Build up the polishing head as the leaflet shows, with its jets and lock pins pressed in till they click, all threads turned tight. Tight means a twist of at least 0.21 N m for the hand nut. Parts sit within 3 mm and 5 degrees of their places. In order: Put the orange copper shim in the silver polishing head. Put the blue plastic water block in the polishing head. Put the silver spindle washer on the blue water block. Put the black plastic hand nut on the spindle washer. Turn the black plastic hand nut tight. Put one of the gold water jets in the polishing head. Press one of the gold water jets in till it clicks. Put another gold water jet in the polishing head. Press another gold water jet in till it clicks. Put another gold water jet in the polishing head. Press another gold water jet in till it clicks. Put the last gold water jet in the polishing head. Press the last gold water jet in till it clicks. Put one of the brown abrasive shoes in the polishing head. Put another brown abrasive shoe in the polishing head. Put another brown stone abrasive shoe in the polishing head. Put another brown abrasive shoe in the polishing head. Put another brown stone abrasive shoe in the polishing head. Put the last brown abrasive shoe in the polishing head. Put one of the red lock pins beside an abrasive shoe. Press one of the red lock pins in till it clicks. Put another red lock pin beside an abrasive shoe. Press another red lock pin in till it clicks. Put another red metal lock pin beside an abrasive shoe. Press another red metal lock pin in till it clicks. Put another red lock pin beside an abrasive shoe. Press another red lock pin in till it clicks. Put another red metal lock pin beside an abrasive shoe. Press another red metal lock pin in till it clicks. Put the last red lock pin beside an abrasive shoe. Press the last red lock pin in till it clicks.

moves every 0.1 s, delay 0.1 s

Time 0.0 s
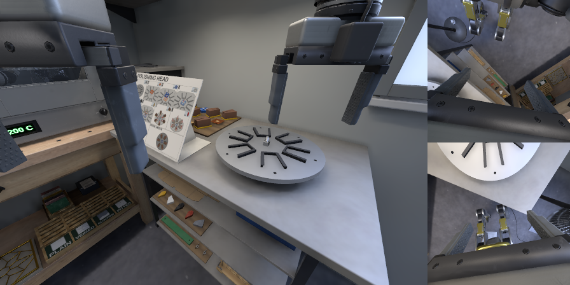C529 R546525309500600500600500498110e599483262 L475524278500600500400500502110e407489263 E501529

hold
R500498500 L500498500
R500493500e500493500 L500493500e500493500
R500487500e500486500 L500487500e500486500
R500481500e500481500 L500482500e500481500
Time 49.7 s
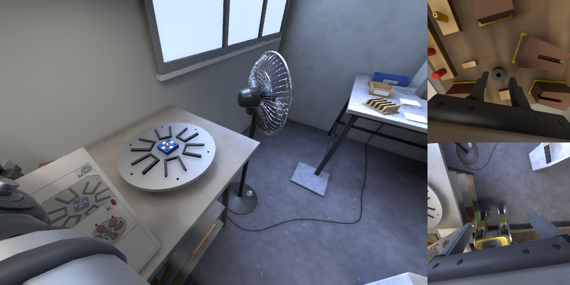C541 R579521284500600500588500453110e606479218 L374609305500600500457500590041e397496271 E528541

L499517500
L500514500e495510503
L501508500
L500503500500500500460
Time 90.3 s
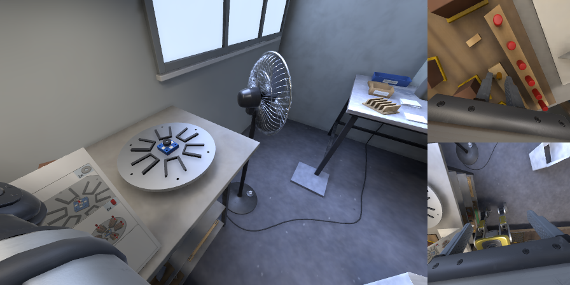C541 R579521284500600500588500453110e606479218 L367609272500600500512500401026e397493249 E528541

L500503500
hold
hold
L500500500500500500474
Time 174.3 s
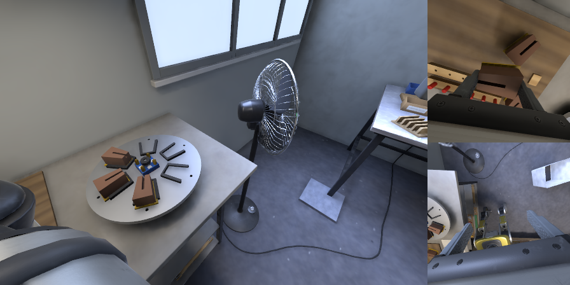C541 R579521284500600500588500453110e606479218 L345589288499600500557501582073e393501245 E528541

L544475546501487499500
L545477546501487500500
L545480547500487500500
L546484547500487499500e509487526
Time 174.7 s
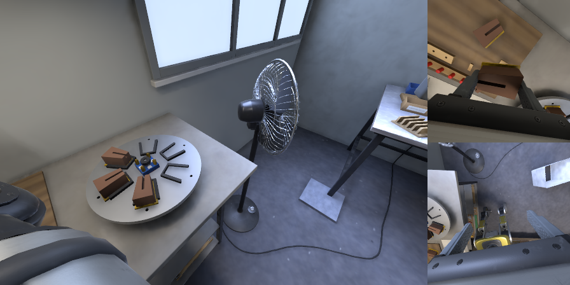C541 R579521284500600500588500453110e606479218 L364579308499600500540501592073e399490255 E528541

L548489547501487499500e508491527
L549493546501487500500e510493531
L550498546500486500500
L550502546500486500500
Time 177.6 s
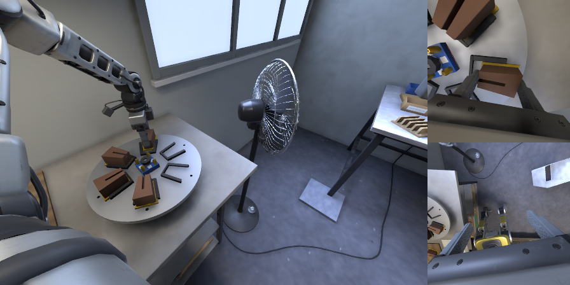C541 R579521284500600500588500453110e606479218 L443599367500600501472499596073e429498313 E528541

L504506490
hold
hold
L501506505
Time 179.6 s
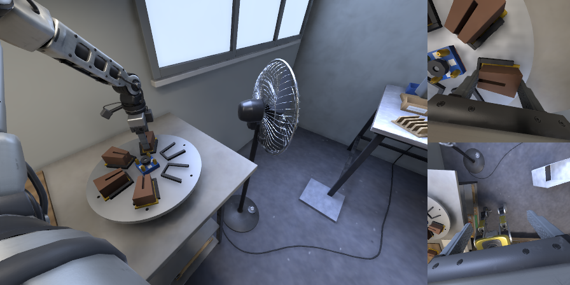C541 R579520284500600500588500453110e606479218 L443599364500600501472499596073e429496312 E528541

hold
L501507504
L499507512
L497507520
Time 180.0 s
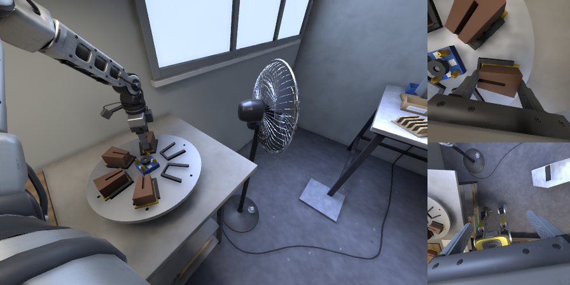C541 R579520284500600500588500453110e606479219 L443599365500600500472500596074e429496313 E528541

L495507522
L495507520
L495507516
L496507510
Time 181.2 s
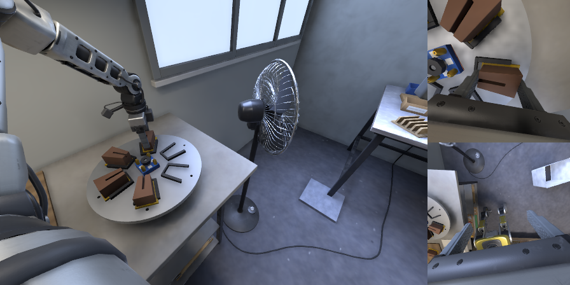C541 R579521284500600500588500453110e606479218 L443599365500600501472499596073e428497313 E528541

hold
hold
L501504497
L499501498
L499500498
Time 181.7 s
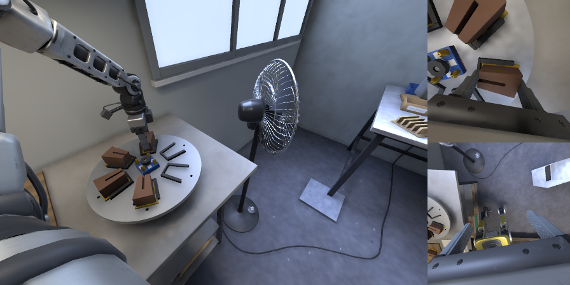C541 R579521284500600500588500453110e606479218 L443599364500600500472500596073e428496312 E528541

L500499497
hold
L501500498
hold
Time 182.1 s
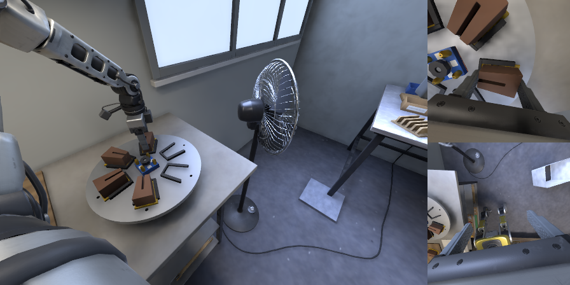C541 R579521284500600500588500453110e606479218 L443599363500600501472499596073e428496311 E528541

hold
L500501498499501500510
hold
hold
L500500500
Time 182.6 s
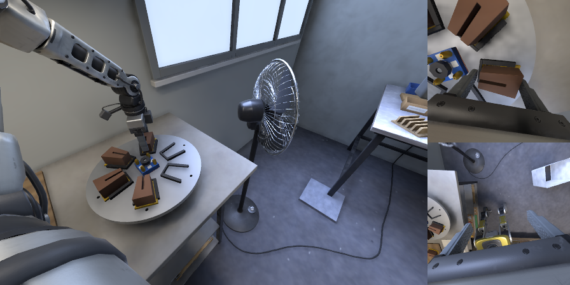C541 R579521284500600500588500453110e606479218 L443599363500600500473500596083e428496312 E528541

L500494501
L500484500
L496476493500504500500
L488474479500512500500
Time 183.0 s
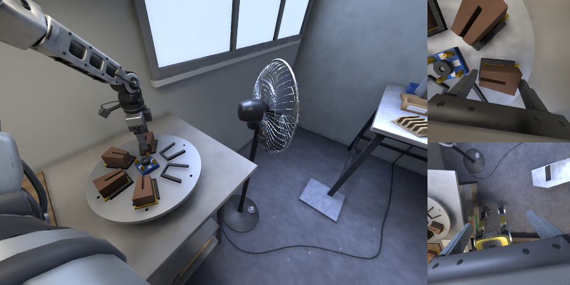C541 R579521284500600500588500453110e606479218 L443596363500600500473500596083e427494310 E528541

L480481468500525500500
L476491462500540500500
L474500458499550500500
L471504453499553500500
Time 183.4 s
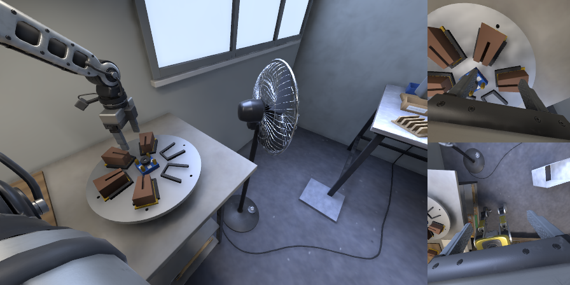C541 R579521284500600500588500453110e606479218 L435588351500600501510499600083e417488297 E528541

L467505450500554500503
L464506449500554500500
L461506449500552501500
L459505451500551501500
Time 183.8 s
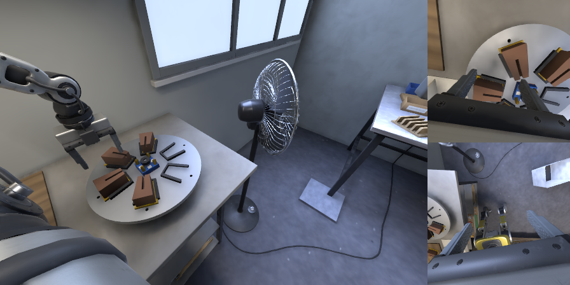C541 R579521284500600500588500453110e606479218 L421590329500600501579499561086e404489277 E528541

L458504454499550501500
L457504456499548501500
L456504458499546501500
L455504459499545500500
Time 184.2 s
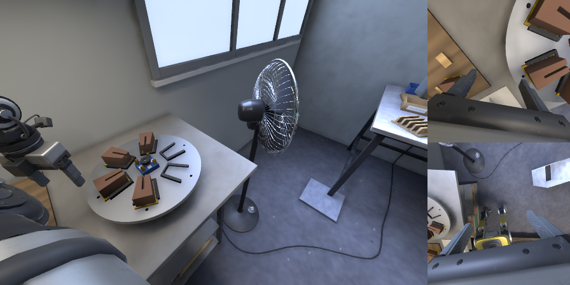C541 R579521284500600500588500453110e606479218 L404592309500600501600500491086e399489255 E528541

L456505461500545500500
L464506467500541500500e504501479
L471507473499537501500e510483507
L474508478499534501500e508483515
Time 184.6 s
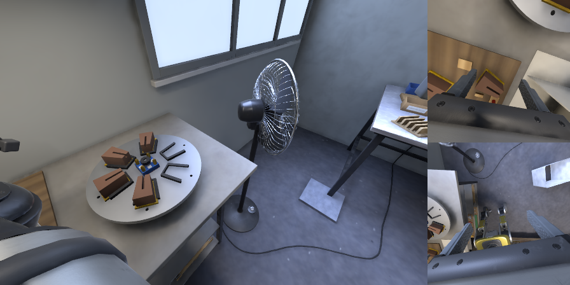C541 R579521284500600500588500453110e606479218 L386595292501600501574500432086e399493239 E528541

L477514482500522501500e499499508
L482519485500509500500e493510502
L490515491500503500500
hold
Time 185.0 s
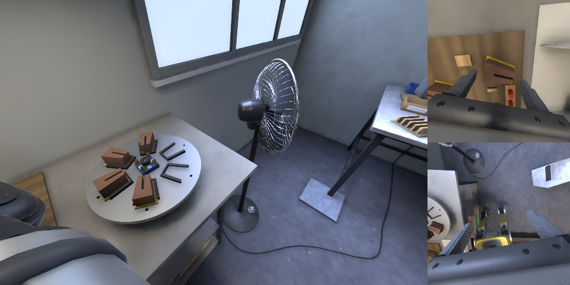C541 R579521284500600500588500453110e606479218 L376601283500600500547500412086e399491242 E528541

hold
L501500501
hold
hold
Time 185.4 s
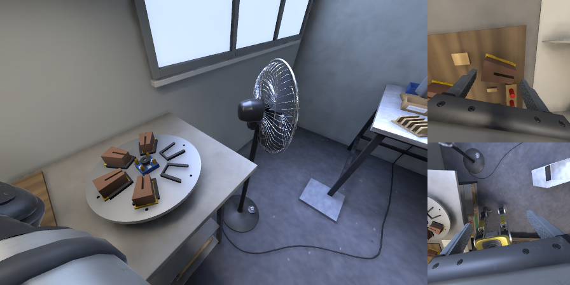C541 R579520284500600500588500453110e606479218 L375602283500600500547500412086e399492243 E528541

L500510500
L501520499
L501522500
L500519500
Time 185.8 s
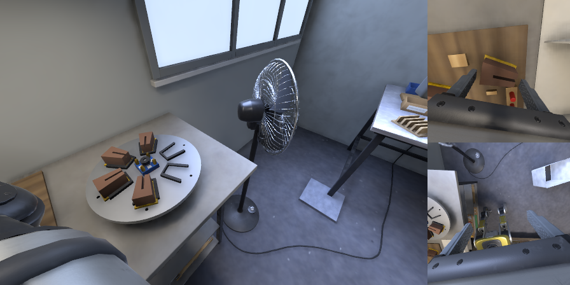C541 R579520284500600500588500453110e606479218 L376606283500600500547500412086e397494245 E528541

L500512500
L500504500500500500460
L500500500500500500460
L500499500500500500460
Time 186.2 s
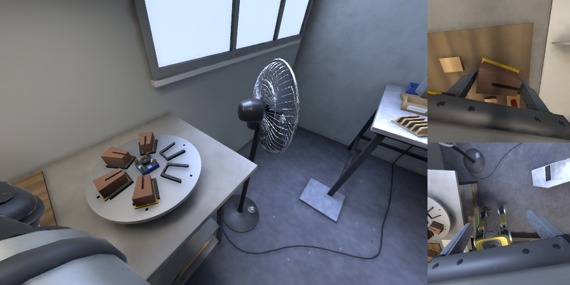C541 R579520284500600500588500453110e606479218 L376612283500600500547500412086e395497248 E528541

L500500500500500500490
L500500500500500500490
L500500500500500500490
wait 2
L500498500
L500488500
L500477500
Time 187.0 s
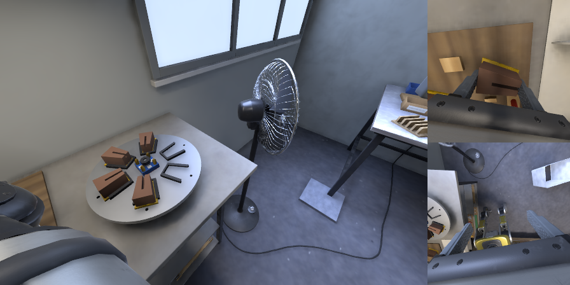C541 R579520284500600500588500453110e606479218 L376610283500600500547500411073e396496247 E528541

L503474503
L506476506
L506479508
L506480508
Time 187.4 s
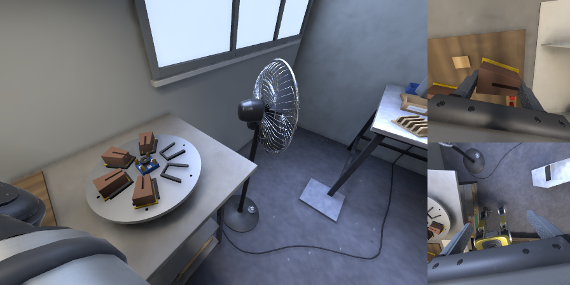C541 R579520284500600500588500453110e606479218 L378600285500600500547500411073e400490243 E528541

L506480507e512482509
L510479512500501500500e520471530
L523480530500505500500e520474537
L536482547500508500500
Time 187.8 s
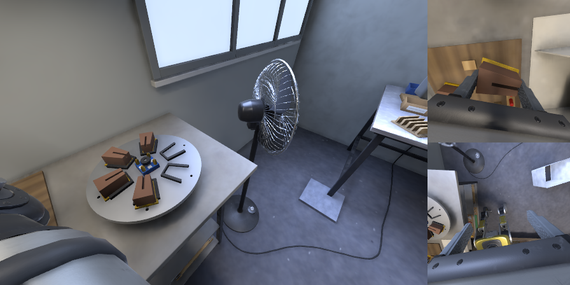C541 R579521284500600500588500453110e606479218 L381592290500600500545500411073e405483249 E528541

L542488553500509500500
L543494553500508500500
L545497553501507500500
L547497552501507500500
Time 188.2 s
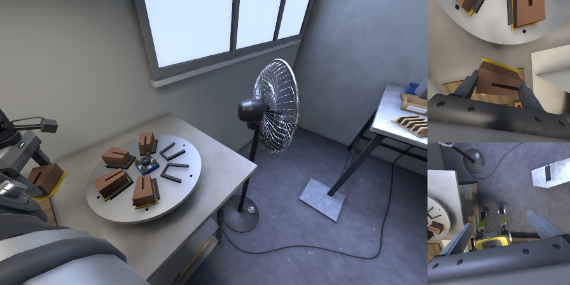C541 R579521284500600500588500453110e606479218 L400588313500600499533499406073e410478265 E528541

L549496550501508499500e497513530
L551495548501510499500e492519528
L552495545501518500500
L555495542501526500500
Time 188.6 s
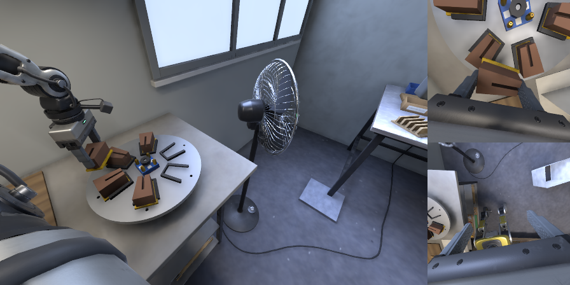C541 R579521284500600500588500453110e606479218 L424586336500600499514499401073e411484284 E528541

L558495539501529500500
L560495536501530499500e518515539
L561495534501530499500e527511539
L562496532501531500500e533510538
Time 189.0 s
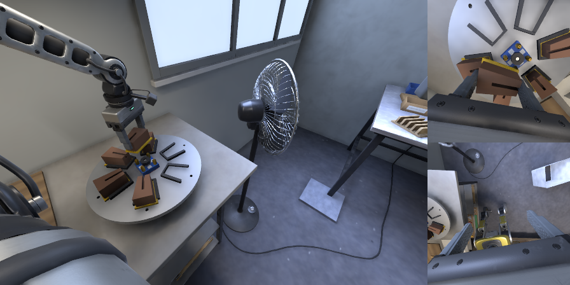C541 R579521284500600500588500453110e606479218 L447585350500600499475499403073e415489296 E528541

L561499531501532500500e538511536
L556505528500529499500e534517533
L543513521500521499500e526521527
L527521514501513499500
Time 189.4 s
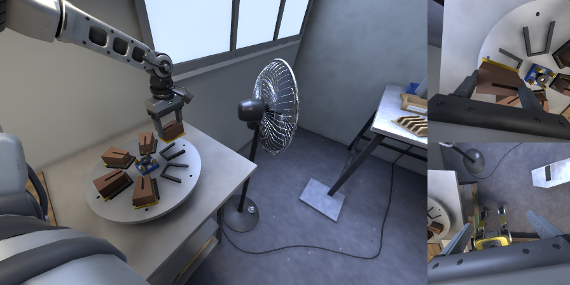C541 R579521284500600500588500453110e606479218 L473588363499600499435499424073e433498315 E528541

L514526508
L507524504
L503514502
hold
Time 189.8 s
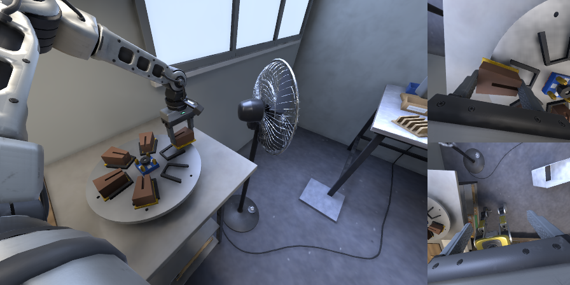C541 R579521284500600500588500453110e606479218 L477597365500600500431500427073e438502319 E528541

L500499500
hold
hold
L499505500
L497511498500501500500
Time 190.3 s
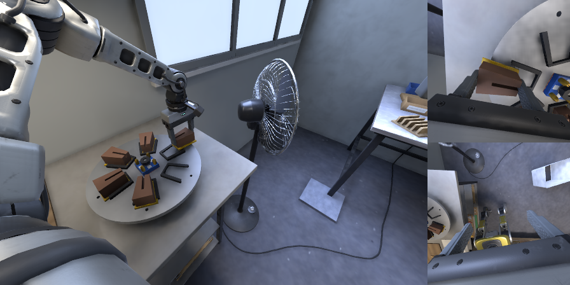C541 R579521284500600500588500453110e606479218 L478598366500600500431500427073e438503320 E528541

L492508492
L487502486
L485500483
L485500484
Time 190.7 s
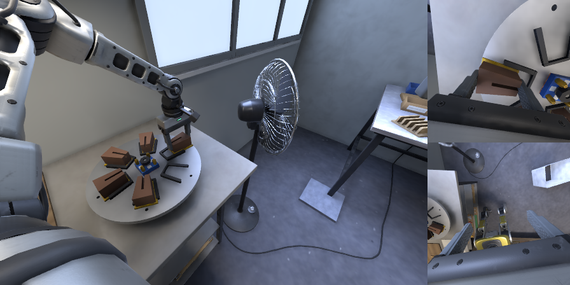C541 R579521284500600500588500453110e606479218 L473600362500600500431500428074e435503319 E528541

L489501488
L492501491
L495501495
hold
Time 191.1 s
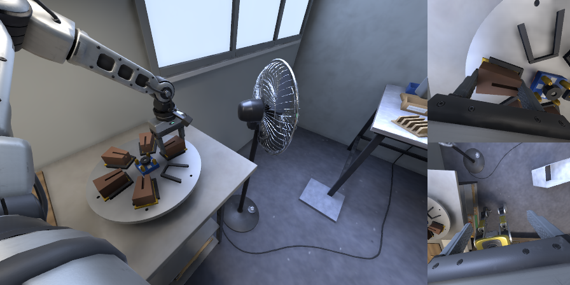C541 R579521284500600500588500453110e606479218 L469601357500600500431500428073e430501316 E528541

hold
L499501499500500500510
hold
hold
hold
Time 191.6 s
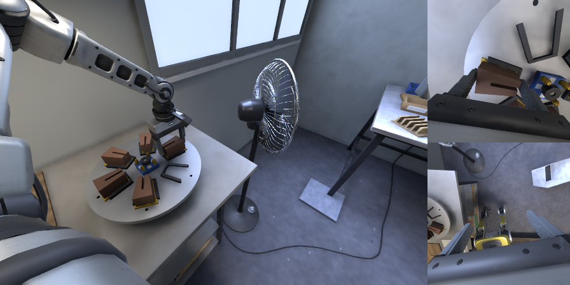C541 R579521284500600500588500453110e606479218 L469601357500600500431500428083e430501316 E528541

L500494501
L500483501
L490474498500498500500
L471469495500495500500
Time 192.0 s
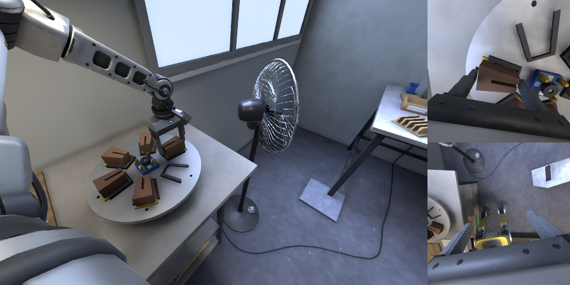C541 R579521284500600500588500453110e606479218 L469597357500600500431500428083e429500314 E528541

L453475491500491501500
L442489488500487500500
L436500487499485500500e462505467
L435504487499485500500e471502468
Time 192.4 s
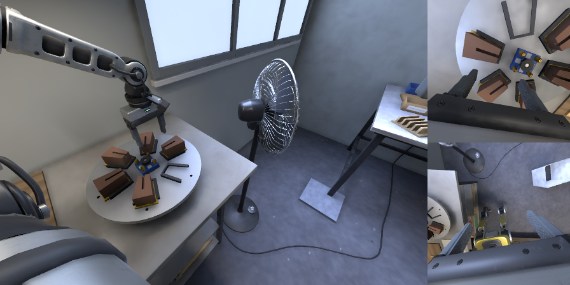C541 R579521284500600500588500453110e606479218 L451587354500600501441501419083e413498302 E528541

L435505487500485501500e479498469
L435505485500485501500e485495472
L434504484500485501503e490492475
L435504481500486501500
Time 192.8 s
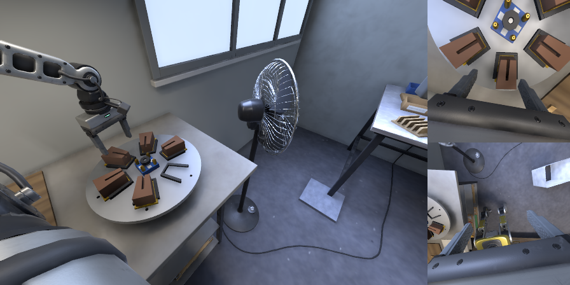C541 R579521284500600500588500453110e606479218 L423590347501600500460501408083e402498288 E528541

L436505478500486501500
L438505476499485501500
L439505473499485501500
L440504471500486501500
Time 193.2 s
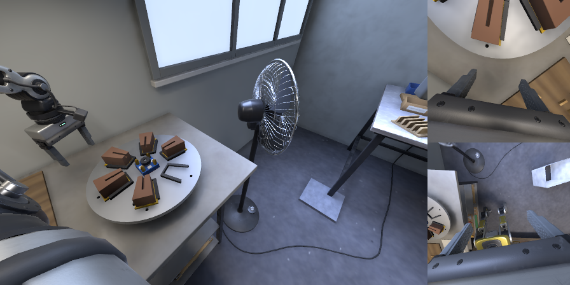C541 R579521284500600500588500453110e606479218 L395592338501600500481500402086e399496278 E528541

L442504468500486501500
L443504466500485500500
L444505464500485500500
L445505463499486501500
